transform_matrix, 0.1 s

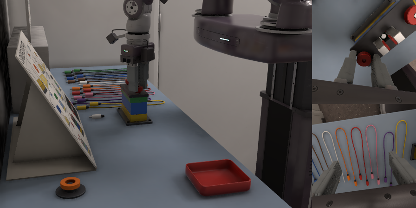R 234 -414 1059, 0 0 -100, 0 100 0, 94. L 339 -88 964, 0 0 -100, -85 -53 0, 32. Base. Camera 671 1015 1264, -32 -90 -29, -94 33 1
right matrix: -1.000 0.000 -0.002 0.234 0.000 1.000 0.001 -0.414 0.002 0.001 -1.000 1.059; gripper: 0.094
left matrix: 0.532 -0.847 -0.004 0.339 -0.847 -0.532 0.001 -0.088 -0.002 0.003 -1.000 0.964; gripper: 0.032
base: 0.000 0.000 0.000

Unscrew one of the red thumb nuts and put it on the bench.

right matrix: -1.000 0.000 -0.001 0.234 0.000 1.000 0.000 -0.413 0.001 0.000 -1.000 1.059
left matrix: 0.494 -0.869 -0.005 0.339 -0.869 -0.494 0.002 -0.088 -0.004 0.003 -1.000 0.963; gripper: 0.042
